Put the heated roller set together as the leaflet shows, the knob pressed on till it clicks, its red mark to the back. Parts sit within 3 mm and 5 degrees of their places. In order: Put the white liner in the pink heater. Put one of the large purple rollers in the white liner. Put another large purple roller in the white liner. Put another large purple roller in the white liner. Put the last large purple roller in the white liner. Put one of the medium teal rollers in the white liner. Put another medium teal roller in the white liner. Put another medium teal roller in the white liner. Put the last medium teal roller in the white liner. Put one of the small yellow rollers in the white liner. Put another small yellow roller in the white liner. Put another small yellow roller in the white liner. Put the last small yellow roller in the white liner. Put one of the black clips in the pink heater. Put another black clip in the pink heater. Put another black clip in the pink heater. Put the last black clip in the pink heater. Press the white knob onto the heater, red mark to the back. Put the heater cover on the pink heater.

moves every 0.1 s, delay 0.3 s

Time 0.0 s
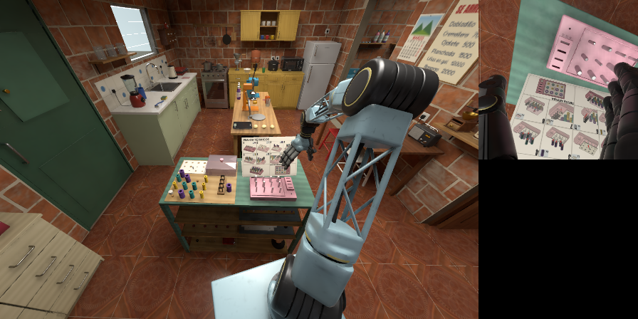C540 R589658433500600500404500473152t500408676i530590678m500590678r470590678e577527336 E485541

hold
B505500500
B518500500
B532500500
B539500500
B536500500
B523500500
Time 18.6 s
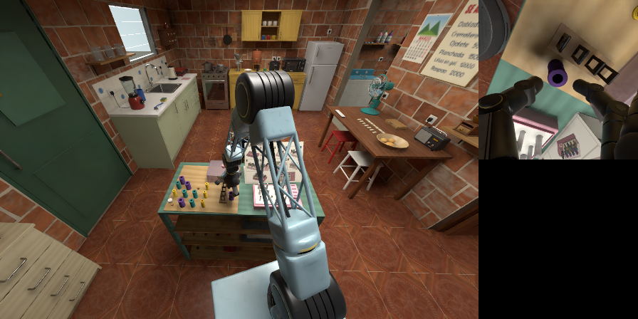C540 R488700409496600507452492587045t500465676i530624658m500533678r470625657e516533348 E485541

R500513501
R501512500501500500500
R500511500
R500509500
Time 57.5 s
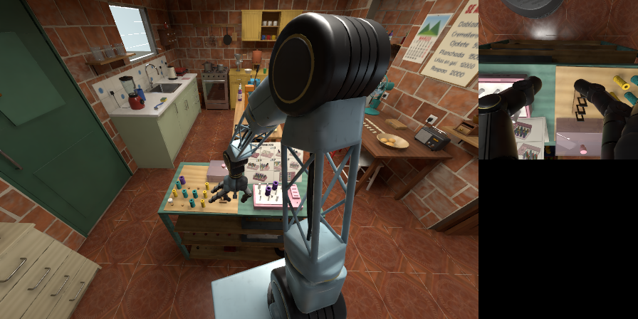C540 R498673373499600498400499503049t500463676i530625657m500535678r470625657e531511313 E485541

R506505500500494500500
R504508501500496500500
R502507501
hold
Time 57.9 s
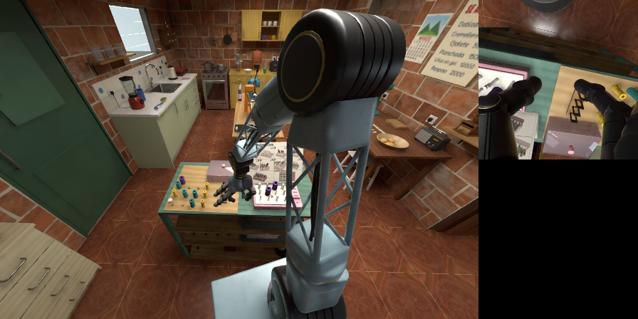C540 R503673374500600500401500485049t500463676i530625657m500535678r470625657e534510312 E485541

hold
hold
hold
B501500504
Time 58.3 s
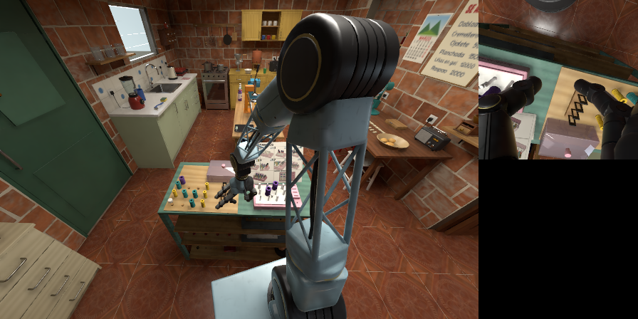C540 R504675374500600500402499482049t500463676i530625657m500535678r470625657e534511314 E485541

B502500511
B503500518
B504500526
B505500533
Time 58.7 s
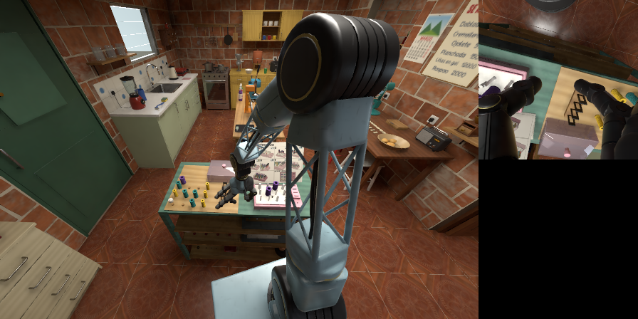C540 R504675374499600500402499482049t500463676i530625657m500535678r470625657e534511314 E485541

B506500540
R499500500 B507500546
B508500552
B509501558
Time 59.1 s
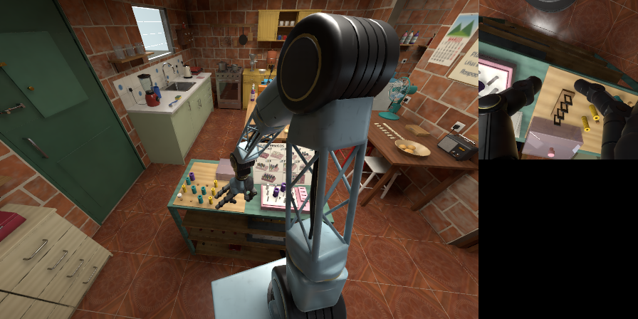C540 R504675374499600500402499482049t500463676i530625657m500535678r470625657e535511314 E485541

B509501563
B510501566
B511501570
B512501574
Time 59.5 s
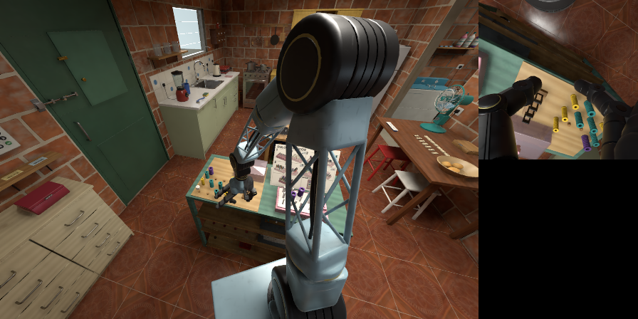C540 R503675374500600500402499482049t500463676i530625657m500535678r470625657e535511314 E485541

R499500499 B512501576
B512501577
B512501577
B512501577
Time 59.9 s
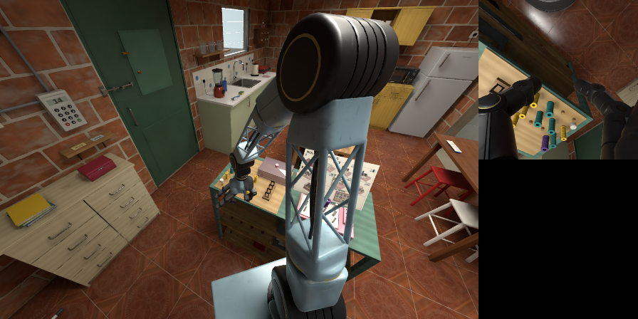C540 R503675374500600500402500482049t500463676i530625657m500535678r470625657e535511314 E485541

B512501577
B511501576
B511501574
B511501571
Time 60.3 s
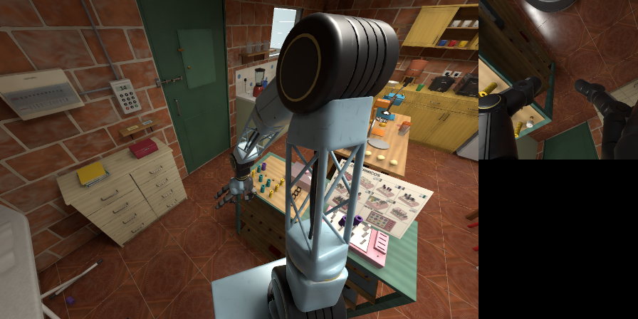C540 R503675373500600500402500482049t500463676i530625657m500535678r470625657e535511314 E485541

B510501567
B510501562
R501499500 B509501558
B508501552
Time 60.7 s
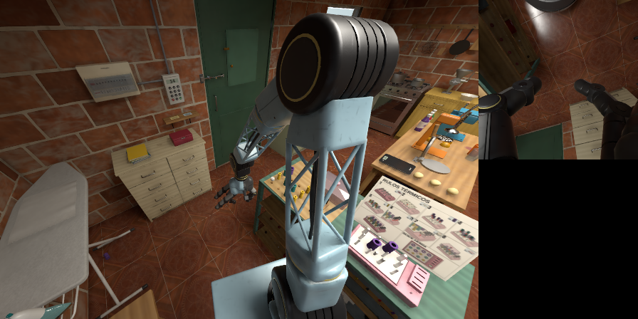C540 R503675373500600500402500482049t500463676i530625657m500535678r470625657e535511314 E485541

B507501546
B506501540
B505501534
R501500500 B504501527
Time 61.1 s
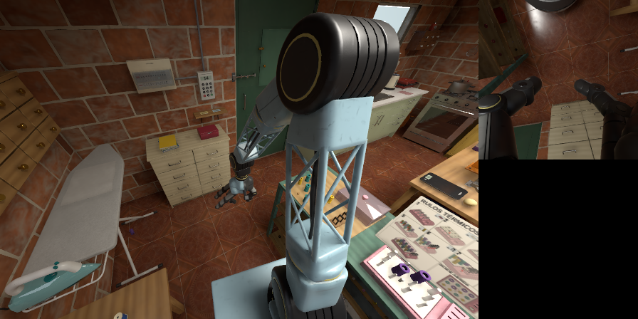C540 R503675374500600500402500482049t500463676i530625657m500535678r470625657e535511314 E485541

B503501519
B502501511
R501500500
B504501501
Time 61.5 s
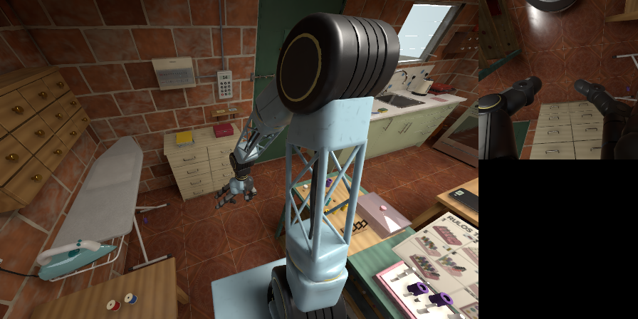C540 R504675374500600500402500482049t500463676i530625657m500535678r470625657e534511314 E485541

B510501500
B517501498
B524500496
B531500494
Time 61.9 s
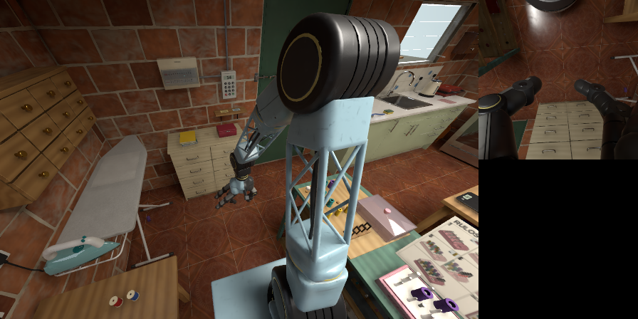C540 R504675374500600500402500482049t500463676i530625657m500535678r470625657e534511314 E485541

B538500495
B544500496
B549500495
B554500495
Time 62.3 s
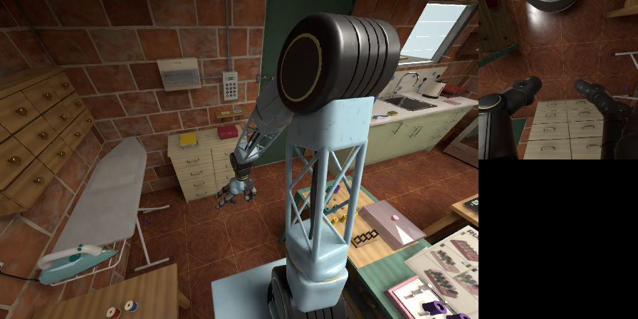C540 R504675374500600500402500482049t500463676i530625657m500535678r470625657e534511312 E485541

B559499495
B563499495
B566499497
B568499498
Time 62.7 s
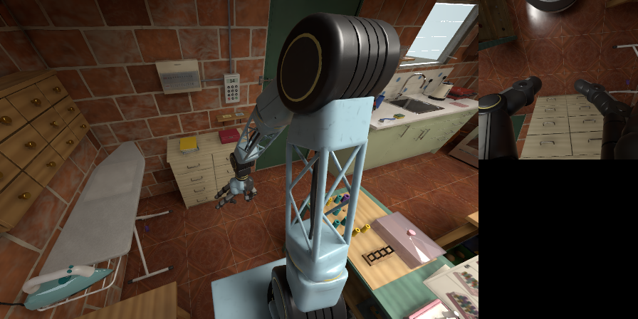C540 R504675374500600500402500482049t500463676i530625657m500535678r470625657e534511311 E485541

B570499498
B571499499
B572499499
B572499500
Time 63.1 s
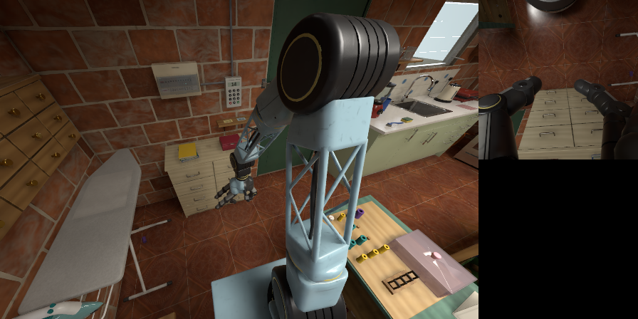C540 R504675374500600500402500482049t500463676i530625657m500535678r470625657e535511310 E485541

B571500501
B569500501
B566500499
B563500499
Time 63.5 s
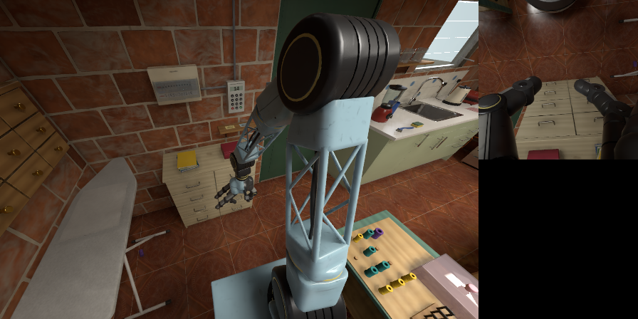C540 R504675374500600500402500482049t500463676i530625657m500535678r470625657e535511310 E485541

B560500500
B556500500
B551500499
B545500499
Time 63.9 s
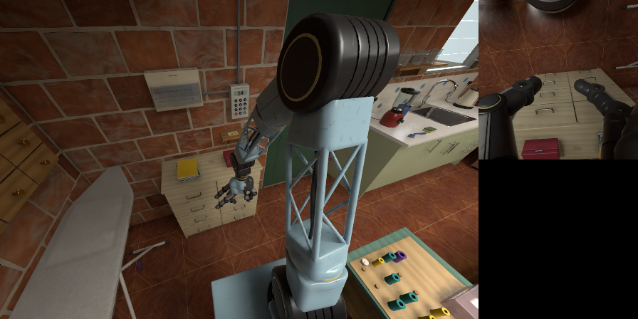C540 R504675374500600500402500482049t500463676i530625657m500535678r470625657e535511311 E485541

B539500500
B533500500
B527500499
B520500499
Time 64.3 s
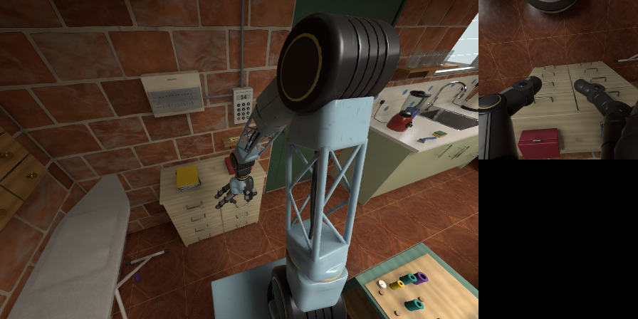C540 R504675374500600500402500482049t500463676i530625657m500535678r470625657e534511312 E485541

B513500500
B506500501
B502500505
B501500512
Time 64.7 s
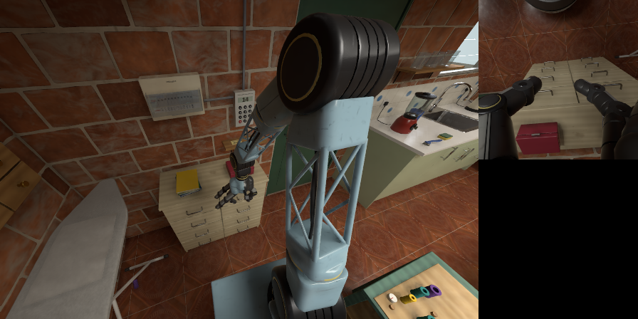C540 R504675374500600500402500482049t500463676i530625657m500535678r470625657e534511313 E485541

B503500521
B504500530
R499500500 B505500539
B507500546
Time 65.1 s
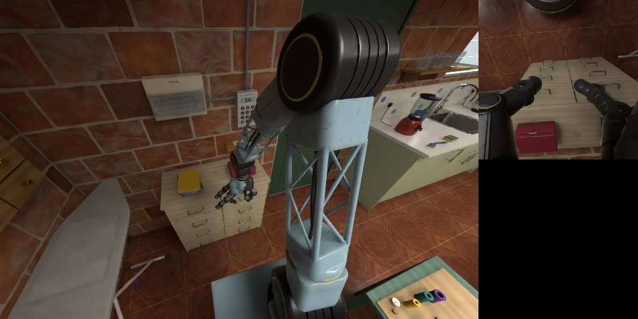C540 R504675374499600500402499482049t500463676i530625657m500535678r470625657e534511314 E485541

R499500500 B508500553
B509500560
B510500566
B510500570
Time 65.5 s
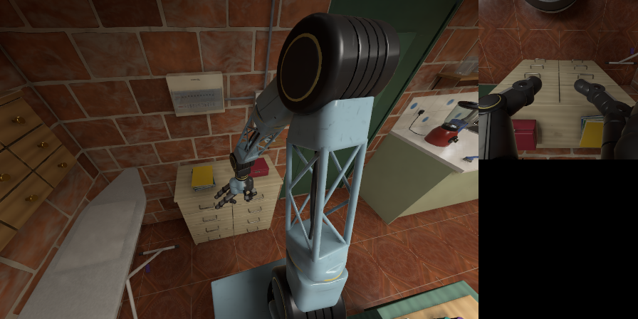C540 R503675374499600500402499482049t500463676i530625657m500535678r470625657e535511314 E485541

B511500573
B512501575
B512501576
B511501576
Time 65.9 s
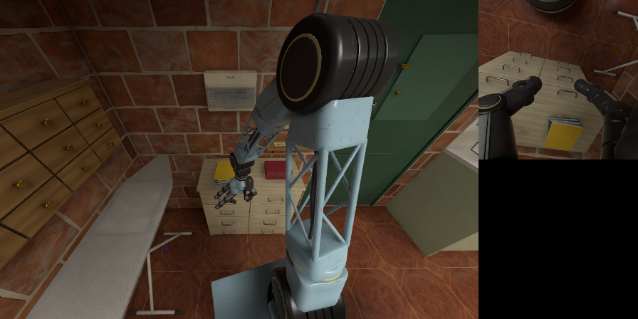C540 R503675374500600500402500482049t500463676i530625657m500535678r470625657e535511314 E485541

B511501574
B511501572
R500500500 B511501568
B510500563
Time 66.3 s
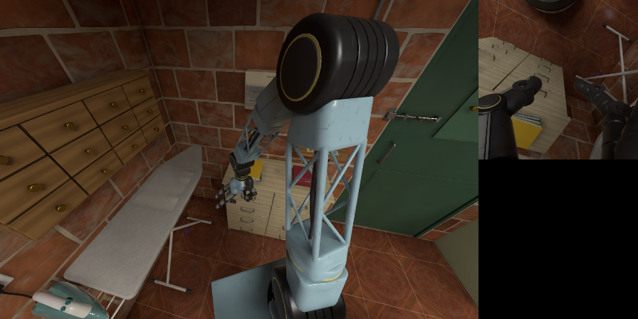C540 R503675374500600500402500482049t500463676i530625657m500535678r470625657e535511314 E485541

B508500557
B507500552
B507500544
B506500536
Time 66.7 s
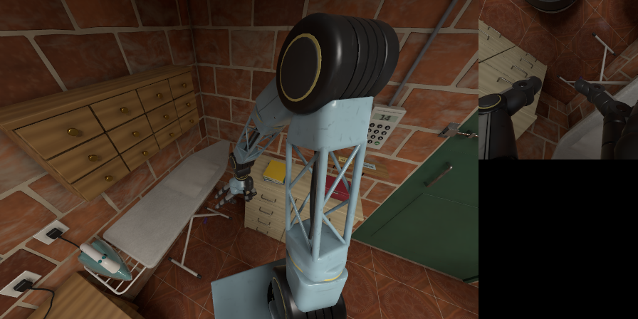C540 R503675374500600500402500482049t500463676i530625657m500535678r470625657e535511314 E485541

B504500527
R501500500 B503500518
R502500500 B501500508
hold
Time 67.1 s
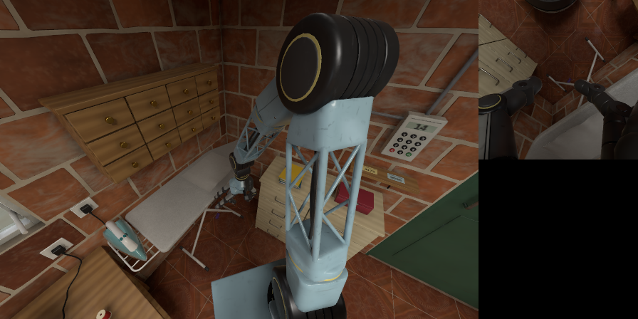C540 R503675374500600500402500482049t500463676i530625657m500535678r470625657e534511314 E485541

hold
hold
hold
hold
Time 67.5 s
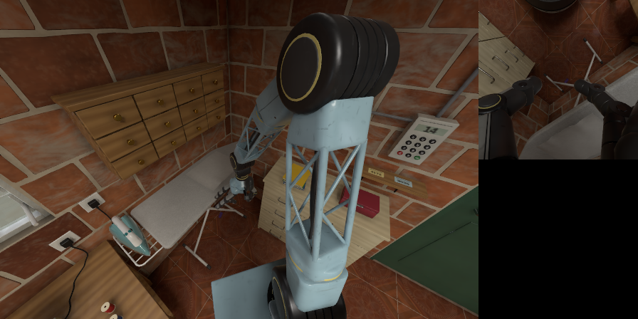C540 R504675374500600500402500482049t500463676i530625657m500535678r470625657e534511314 E485541

R500502500
R500507500e500507500
R500511500e500512498
R500514500e500516498
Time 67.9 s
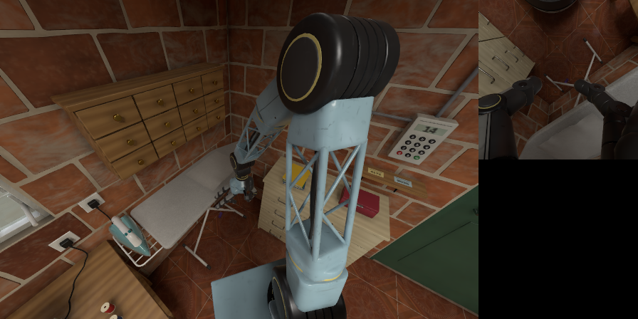C540 R504675374500600500402500482049t500463676i530625657m500535678r470625657e534511314 E485541

R500518500e500518500
R500522500e500521502
R500525500e499522504
R500524500e499522503
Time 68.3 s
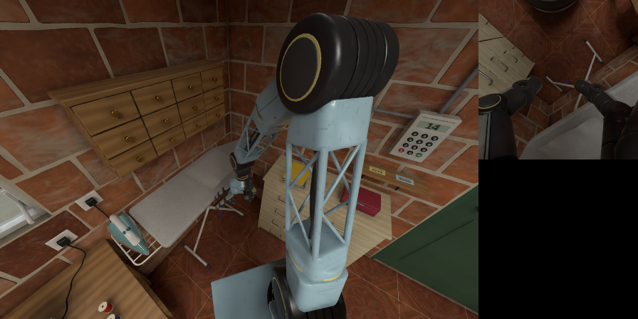C540 R504675374500600500402500482049t500463676i530625657m500535678r470625657e534510314 E485541

R500522500e500521501
R500520500e500520500
R500520499e500520500
R500519500e500520499
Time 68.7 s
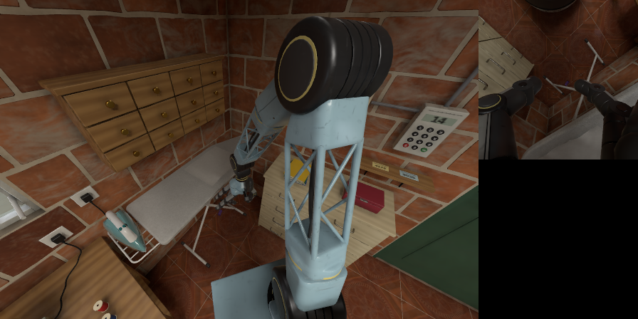C540 R504677374500600500402500482049t500463676i530625657m500535678r470625657e533511315 E485541

R500520500e500520499
R500521500e500521500
R500520500e500521499
R500520500e500521499
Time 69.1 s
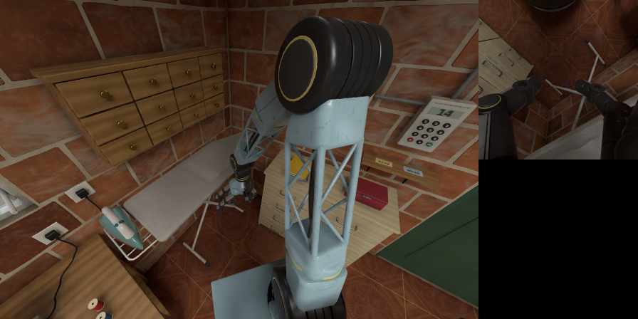C540 R504677374500600500402500482049t500463676i530625657m500535678r470625657e533511315 E485541

R500521500e500521501
R500521500e500520501
R500520500e500520500
R500519499e501520498
